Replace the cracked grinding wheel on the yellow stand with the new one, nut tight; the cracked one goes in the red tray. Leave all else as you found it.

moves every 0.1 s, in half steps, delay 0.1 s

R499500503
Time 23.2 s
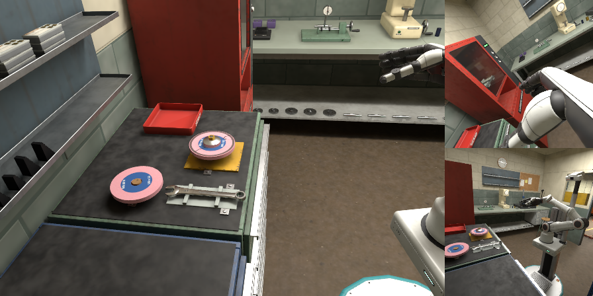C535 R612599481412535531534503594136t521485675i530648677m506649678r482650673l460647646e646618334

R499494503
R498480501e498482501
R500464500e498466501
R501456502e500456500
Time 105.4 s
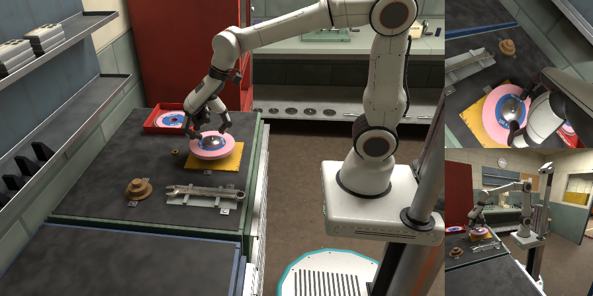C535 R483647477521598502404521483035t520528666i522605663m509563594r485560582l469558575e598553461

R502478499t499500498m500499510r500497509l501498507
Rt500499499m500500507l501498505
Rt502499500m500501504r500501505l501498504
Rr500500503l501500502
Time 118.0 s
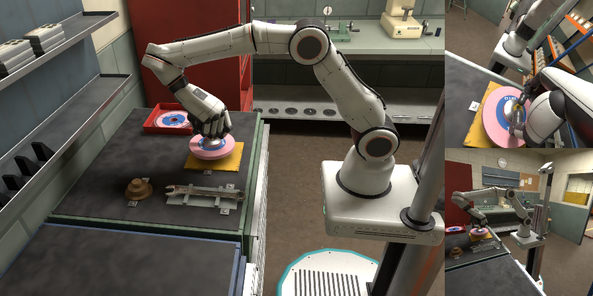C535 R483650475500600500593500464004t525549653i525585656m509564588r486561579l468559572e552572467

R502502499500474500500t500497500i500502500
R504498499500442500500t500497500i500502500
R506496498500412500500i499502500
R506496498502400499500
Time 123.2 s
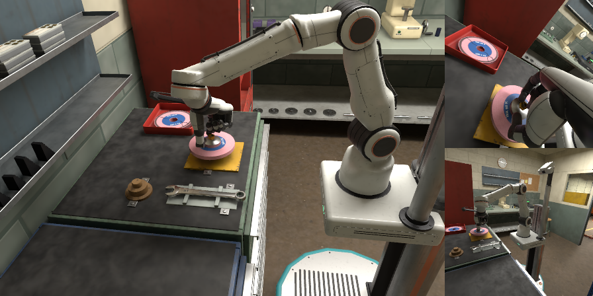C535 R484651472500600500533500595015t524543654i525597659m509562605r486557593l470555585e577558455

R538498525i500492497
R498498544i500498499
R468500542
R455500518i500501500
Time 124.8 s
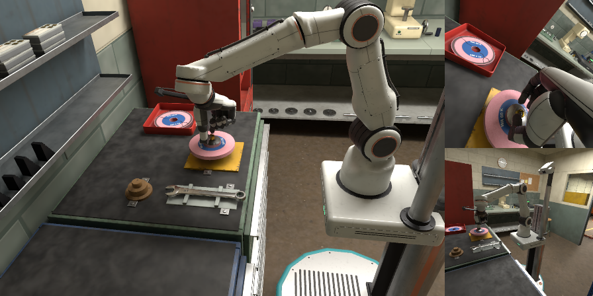C535 R480651477500600500533500594012t524543655i525590656m509562605r486557593l470555585e574559456

R502498456t501501500
R534498464
R555500481
R566502500
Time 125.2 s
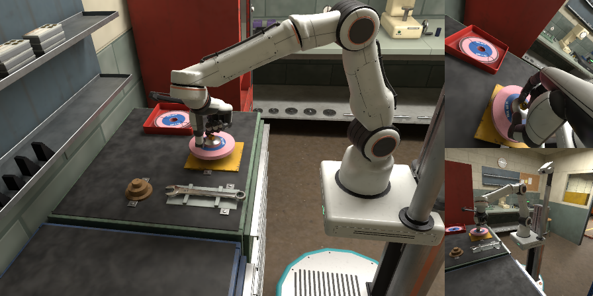C535 R483651472500600500532500595014t525544654i525597658m509562605r486557593l470555585e577558455

R544498523i499492498
R502498543
R468500542i500499500
R453500519i500501500
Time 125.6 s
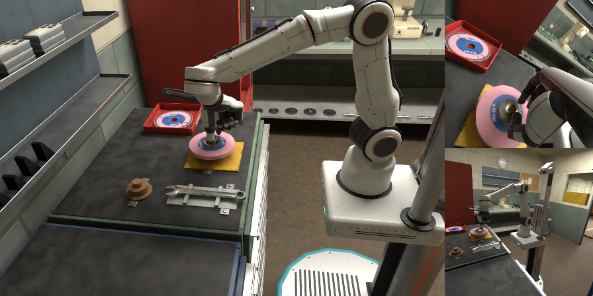C535 R485651477500600499533501594015t522540656i525589657m509561605r486557593l470555585e579557456

R453500494t502504499
R474502472t501503499
R502500456
R534498464
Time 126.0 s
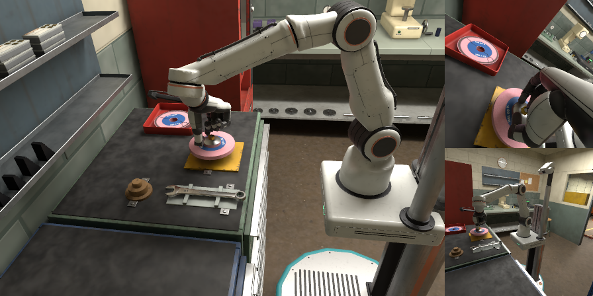C535 R479651473500600500533499594012t525544654i525592657m509561605r486557593l470555585e573560454

R555498481
R564500499i499495498
R538498525i500491497
R500500544t500499500i500497499
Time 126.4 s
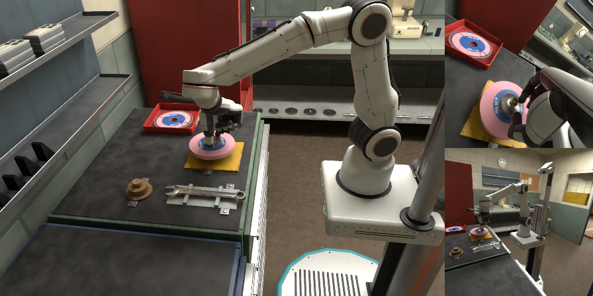C535 R488651473499600500533500595011t525544654i525590656m509561605r486557593l470555585e581557456

R470500543i500500501
R455500518i500501501
R451500497t502504499
R468500488
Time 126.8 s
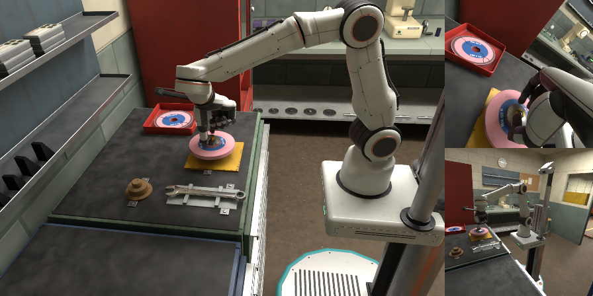C535 R480651477501600500533500594012t524542654i525590657m509561605r486557593l470555585e573559456

hold
R502498499
hold
R504498499
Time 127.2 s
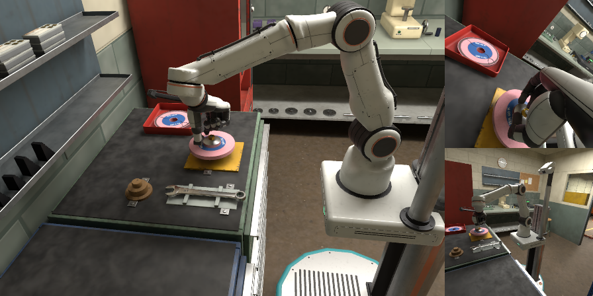C535 R478651477500600500533500594011t524544654i525590657m509561605r486557593l470555585e572560455

R508498485
R517498464
R534498466
R555500481
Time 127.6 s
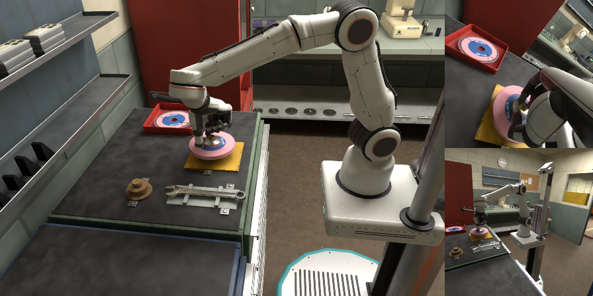C535 R480651472499600501532499595013t524544654i526594658m509561605r486557593l470555585e575559454

R564504499i499495498
R540500524i500492497
R498500544i500498499
R468500542
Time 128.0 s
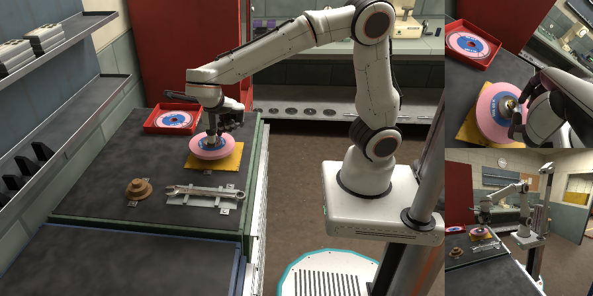C535 R488651476499600500533501594010t524544654i525589656m509561605r486557593l470555585e581557456

R455500518i500501501
R451498495
R472500472t502503500
R505500457
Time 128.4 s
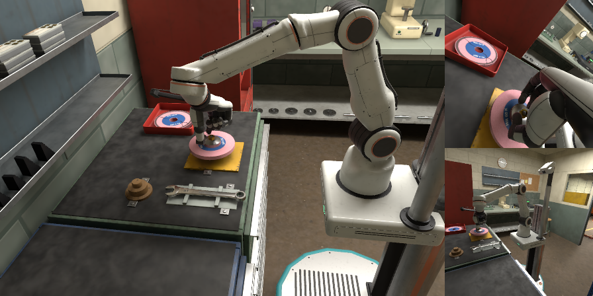C535 R478651475501600500533500594011t524543654i525590657m509561605r486557593l470555585e572560455

R534498464
R555498481
R562502499t499500500i499495498
R540500524i499492497
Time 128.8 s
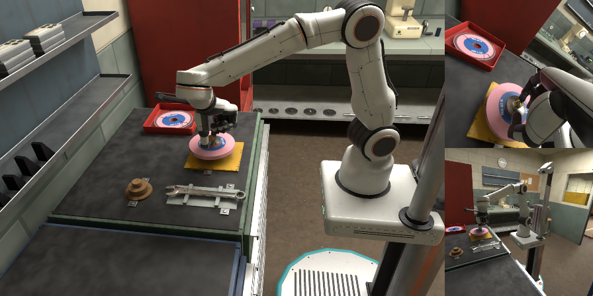C535 R487651472500600500533500594012t525544655i525592657m509561605r486557593l470555585e580557455

R499500542i500497499
R470500541i500499500
R455500518i500501500
R453498494t504504499i500501500
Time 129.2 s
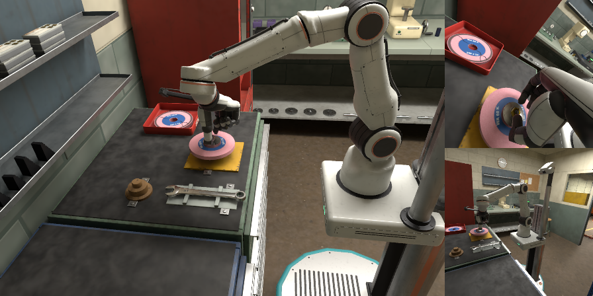C535 R482651478500600499533501594013t522541655i525590656m509561605r486557593l470555585e576558456

R474500472
R503500458
R534498464t499500500
R555498481
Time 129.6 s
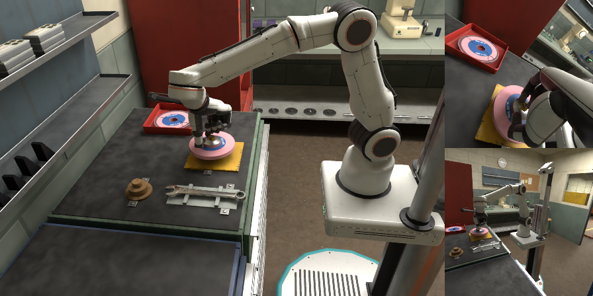C535 R479651473499600501532499595012t525544655i526594657m509561605r486557593l470555585e574559454

R564502499i499496499
R542500524i499492498
R500500544
R468500542i500499500
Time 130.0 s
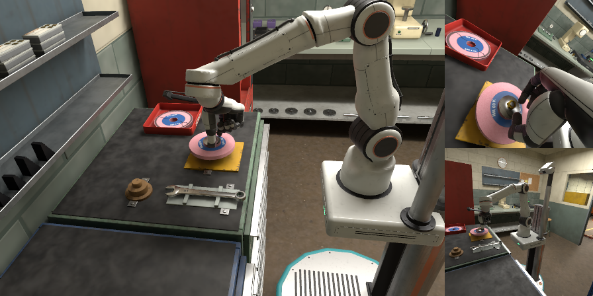C535 R488651476499600500533500594011t524543655i525589656m509561605r486557593l470555585e581557456

R453500519t501500500i500501500
R449500495
R472502474t506504499
R502500456t501501500
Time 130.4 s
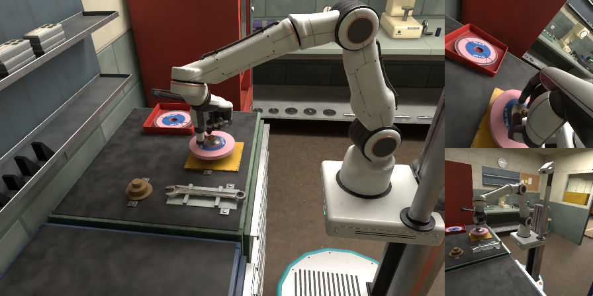C535 R479652475501600500533500594011t525543655i525590656m509561605r486557593l470555585e572560455

R533498462
R555498481
R566500500i499497499
R567500519i497497499
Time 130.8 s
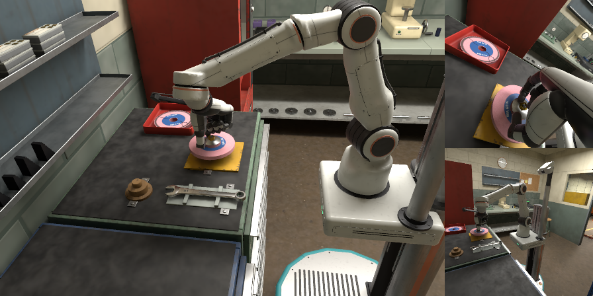C535 R481651474499600501529500596010t525544655i528589657m509561605r486557593l470555585e578558455

R510494499501500502500 B500500500
R471490493t499500500i497501501
Ri499501500
Ri500497499
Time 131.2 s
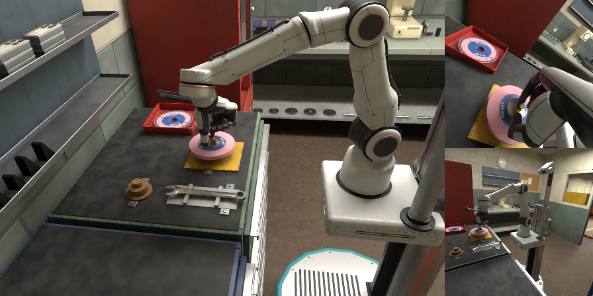C535 R482651474498600501529500596012t524544655i524592657m509562605r486557593l470555585e578558455

Ri500497499
R504496499t500498500i500499499
R503482495t500497500
R503466487498498501500
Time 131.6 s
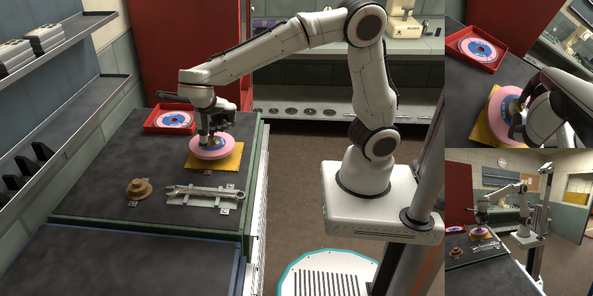C535 R482650473498600501529500596014t524542655i524593657m509562605r486557593l470555585e578558455

R499470459498496507500i500498498
R497484428499494513500i500501500
R496496410499490513500
R497502405499490511500
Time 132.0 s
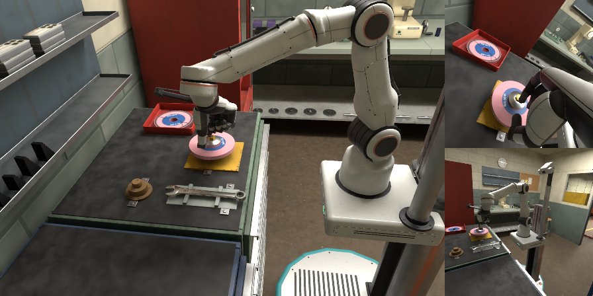C535 R480646459491600500524502597015t524540655i524592656m509562605r486557593l470555585e581557453

R494510410499492504500
R493518413498492499500
R492526417498492494500
R491532424499492490500
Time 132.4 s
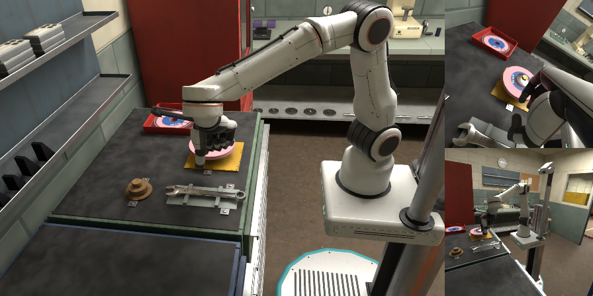C535 R479650440491600500519502598015t524540655i524593656m509562605r486557593l470555585e576559447

R492534432498492486500
R490532442498492486500
R494522464497496490500
hold
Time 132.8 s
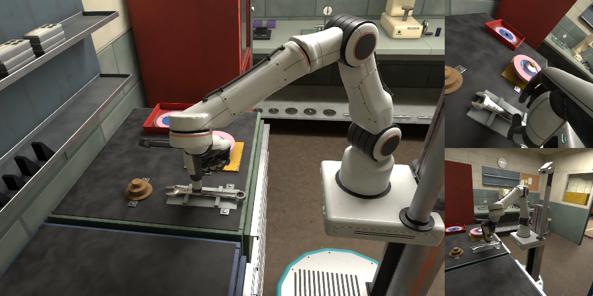C535 R477656427500600501514499599015t524540655i524593656m509562605r486557593l470555585e567564439

hold
hold
R502498501
hold
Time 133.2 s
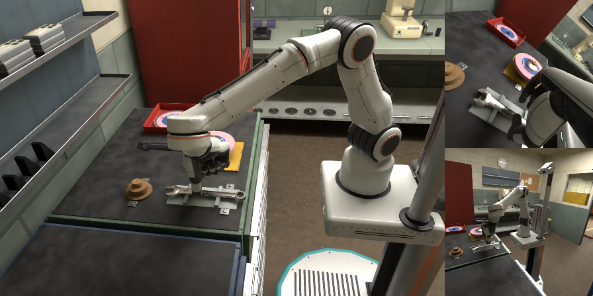C535 R477656427500600500514500599015t524540655i524593656m509562605r486557593l470555585e567564440

R504506499500498500500
R507524494
R508536492500496500500
R507536494
R505532496
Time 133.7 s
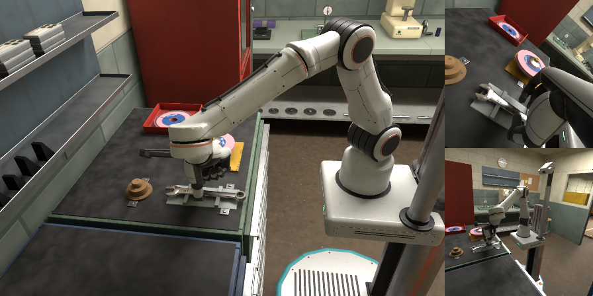C535 R478663425501600500512500599015t524540655i524593656m509562605r486557593l470555585e566565438

R504528499
R502522501
R502512501
hold
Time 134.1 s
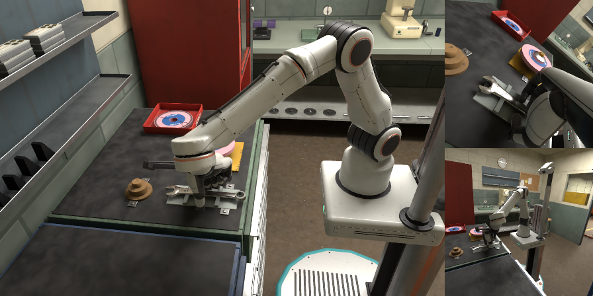C535 R479668425500600500512500599015t524540655i524592655m509562605r486557593l470555585e565566438

R502502501
hold
Rt500505500i500497501
R502500501i500496501
R502498501t500505500
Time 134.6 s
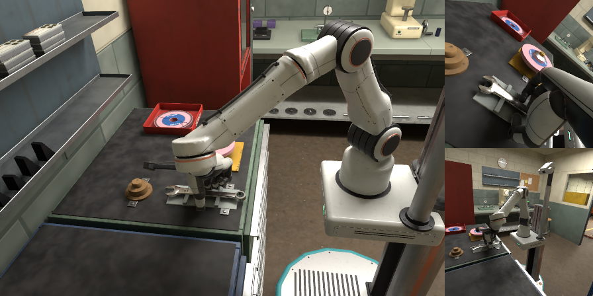C535 R479668425500600500512500599011t524544655i525591656m509561605r486557593l470555585e565566438

Ri500496500
Ri500501500
Rt500502500i500501500
Rt500502500
Rt500503500
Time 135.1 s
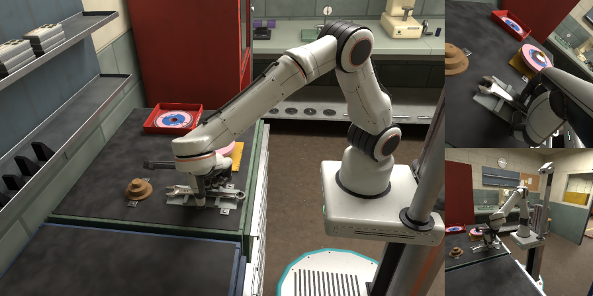C535 R479668425500600500512500599007t524547655i525591656m509561605r486557593l470555585e565566438

Rt500503500
Rt500503500
hold
Rt500502500
hold
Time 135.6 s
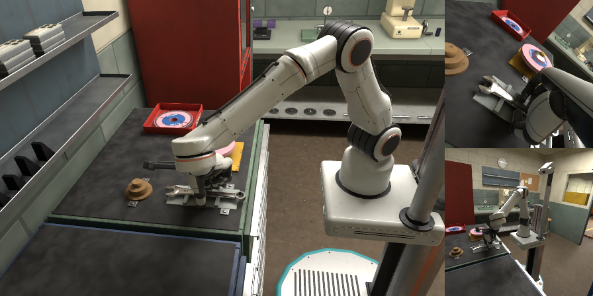C535 R479668425500600500512500599004t524551655i525591656m509561605r486557593l470555585e565566438

Rt500498500
Rt501503497i501495498m500500499r500500499l500501499
Rt501504497i501494498m500500498r500500498l500500495
hold
Rl501499496
Rl501498497
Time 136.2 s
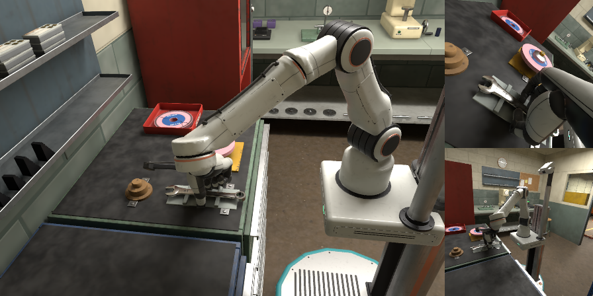C535 R479668425501600500512500599002t525552653i525589655m509561603r486557591l470555580e565566438

Rl501499497
hold
hold
hold
hold
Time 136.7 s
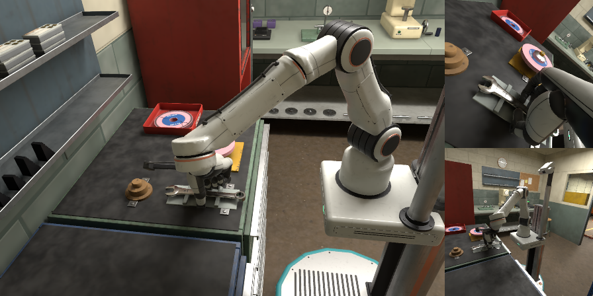C535 R479668425500600500512500599002t525552653i525589656m509561603r486557591l470554578e565566438

hold
R502486501
R502470501
R502448501
R501432504500496500500
R498430515501484502500
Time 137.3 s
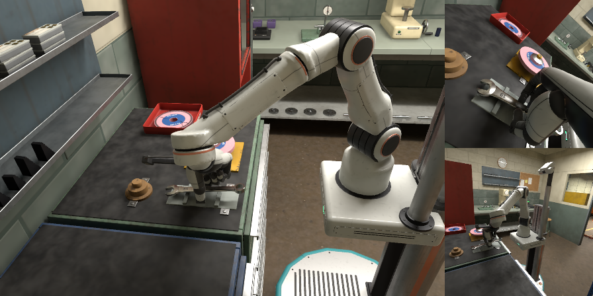C535 R479660425500600500511500599002t525552653i525589656m509561603r486557591l470554578e568564439

R492438525501470502500
R488458532500460500500
R487476537502452499500
R486490539502450501500
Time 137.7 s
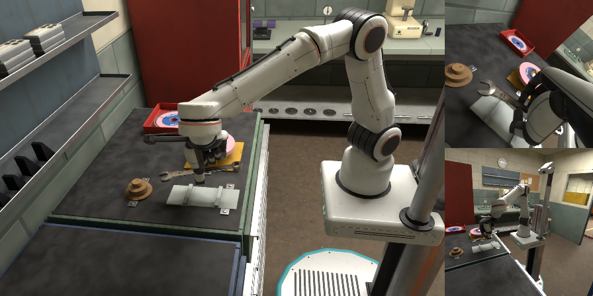C535 R476649430501600499486501599002t525552653i525589656m509561603r486557591l470554577e577559445

R486494539501450502500
R484496540501450502500
R486496539501450502500
R486496539501450504500
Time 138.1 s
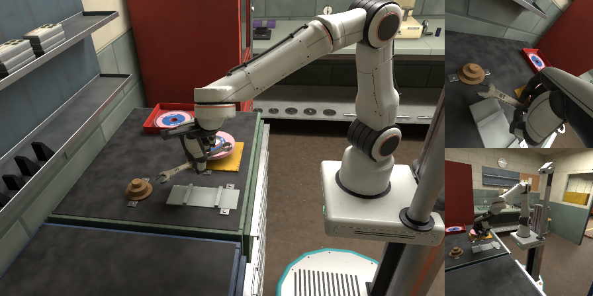C535 R472649438502600500450501587002t525552653i525589656m509561603r486557591l470554577e586555452

R486496539499450504500
R486498539499450502500
R486498539501450502500
R484498540499448502500
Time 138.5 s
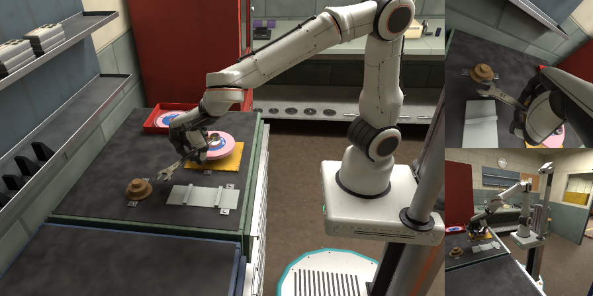C535 R469649446502600500420502561002t525552653i525589656m509561603r486557591l470554577e594554457

R486496539499450502500
R485496537499454504500
R486496533499458504500
R488496530499462502500
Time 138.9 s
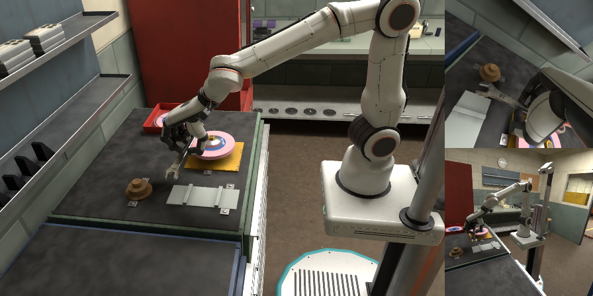C535 R465649454502600500404502527002t525552653i525589656m509561603r486557591l470554577e596554459

R490496530499464502500
R490498530499464502500
R490498530499464502500
R487498528499464502500
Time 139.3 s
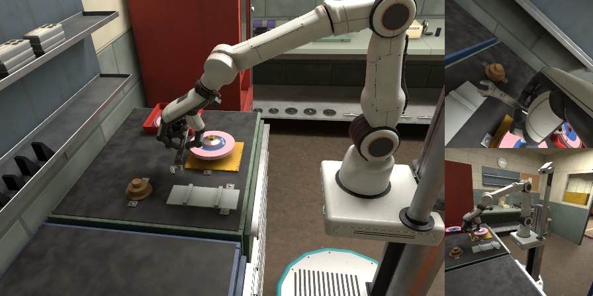C535 R462649460501600501400501498002t525552653i525589656m509561603r486557591l470554577e594554460

R487498528498464501500
R488500530498460501500
R486500533498458501500
R485500535498454501500
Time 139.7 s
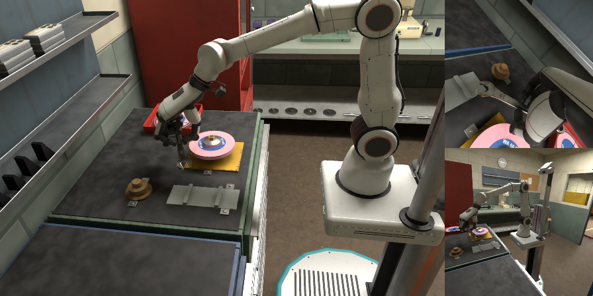C535 R459649467501600501405501469002t525552653i525589656m509561603r486557591l470554577e585555464

R485502537498452501500
R486504539498450501500
R483506538498450499500
R483506538499450498500
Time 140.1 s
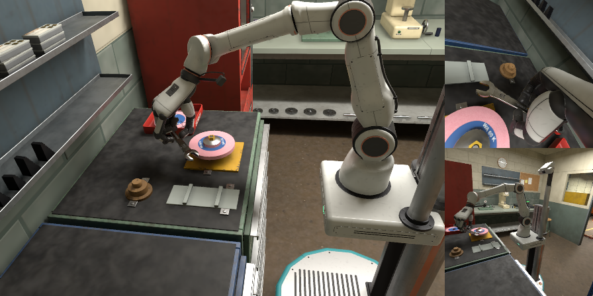C535 R455650475500600501423500436002t525552653i525589656m509561603r486557591l470554577e572560470

R486508539499450498500
R486508539499450498500
R485508537499452498500
R490506525499468498500
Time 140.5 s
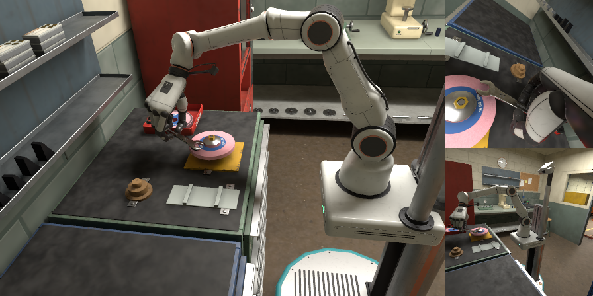C535 R451651483499600501453500412002t525552653i525589656m509561603r486557591l470554577e557570479

R498502509499488498500
R504498499499498498500
hold
hold
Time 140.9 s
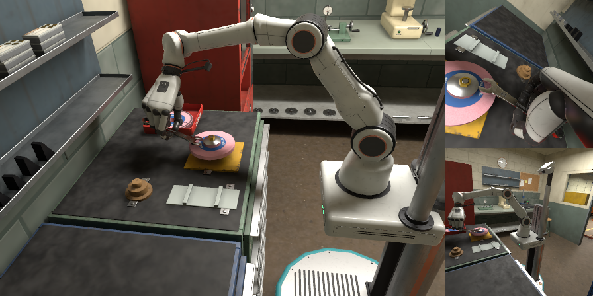C535 R450652485500600500463500407002t525552653i525589656m509561603r486557591l470554577e554572480

R506500498497496497500
R508504498494490493500
R509508495493486491500
R511508495492486492500
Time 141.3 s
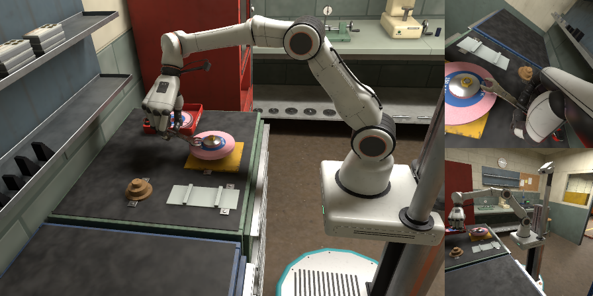C535 R451653485503600498467499406002t525551653i525589656m509561603r486557591l470554577e550576482

R511506495492486492500
R512506497492486492500
R507504496495492495500
hold
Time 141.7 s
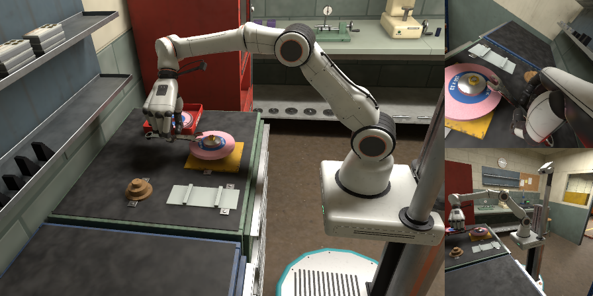C535 R453655483509599492477494403000t525554653i526586655m509561603r486557591l470554577e546580484

hold
hold
hold
Rt499491502i499503502m499500503r500500503l500502506
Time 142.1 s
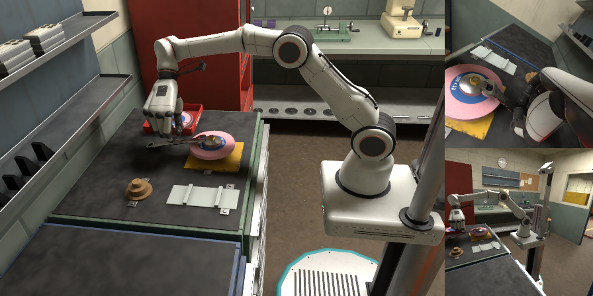C535 R453655483509599492477494403000t525555652i526585654m509561603r486557591l470554577e546580484

Rt499486502i499507502
Rt499488502r500500502l500501505
Rl500500502
hold
